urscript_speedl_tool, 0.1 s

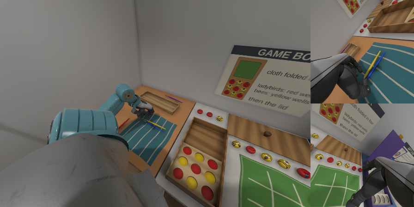R 461 298 65, 0 100 0, 86 0 50, 96, tips 15 -12 123, 21 106 124, 4 106 125. L -57 453 426, -7 99 -10, -78 -11 -61, 13, tips 17 -27 106, 18 -66 108, 6 -44 74. Base. Head 60 38. Camera 505, 0 62 78, 100 0 0

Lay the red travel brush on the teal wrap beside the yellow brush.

speedl(in_tool([0.000, 0.000, 0.000, 0.00, 0.00, 0.00]), a=5) # right
rq_move(0) # right
set_thumb([0.000, 0.000, 0.000]) # right
set_index([0.000, 0.000, 0.000]) # right
set_middle([0.000, 0.000, 0.000]) # right
speedl(in_tool([-0.042, 0.096, 0.005, 0.16, 0.00, 0.72]), a=5) # left
rq_move(222) # left
set_thumb([0.000, 0.000, 0.000]) # left
set_index([0.000, 0.000, 0.000]) # left
set_middle([0.000, 0.000, 0.000]) # left
set_base([0.000, 0.000, 0.00])
set_head([0.00, 0.00])
